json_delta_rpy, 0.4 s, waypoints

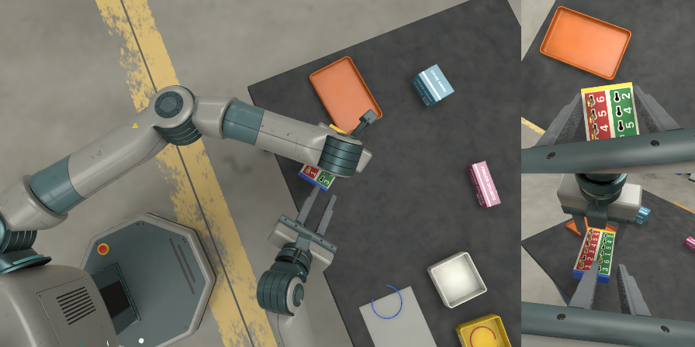R 715 25 178, 67 46 -58, 56 -83 -1, 31. L 828 135 107, 31 19 -93, 54 -84 0, 80. Camera 569 43 1038, 5 10 -99, 91 -42 0

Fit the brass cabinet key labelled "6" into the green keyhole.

{"right": {"position": {"x": -40.9, "y": -91.8, "z": 6.0}, "rotation": {"roll": 0.3, "pitch": 0.4, "yaw": 0.5}, "grip": 0.31}, "left": {"position": {"x": 16.6, "y": 9.7, "z": 0.8}, "rotation": {"roll": 1.0, "pitch": -0.2, "yaw": -17.4}, "grip": 0.54}}
